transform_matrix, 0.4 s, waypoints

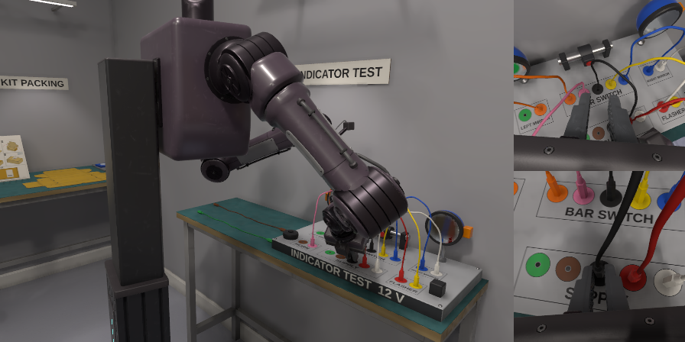R 487 -80 856, 55 28 -78, 44 -90 -1, 12. L 521 -30 1068, 61 -12 -78, -20 -98 0, 20. Base. Camera -244 -800 1316, 48 85 -21, 87 -49 1
right matrix: 0.706 0.441 0.555 0.487 0.339 -0.897 0.282 -0.080 0.622 -0.011 -0.783 0.856; gripper: 0.012
left matrix: 0.770 -0.198 0.607 0.521 -0.153 -0.980 -0.125 -0.030 0.620 0.003 -0.785 1.068; gripper: 0.020
base: 0.000 0.000 0.000

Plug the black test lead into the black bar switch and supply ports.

right matrix: 0.709 0.441 0.550 0.487 0.337 -0.898 0.284 -0.081 0.619 -0.016 -0.785 0.854; gripper: 0.022
left matrix: 0.770 -0.198 0.606 0.522 -0.153 -0.980 -0.125 -0.030 0.619 0.003 -0.785 1.067
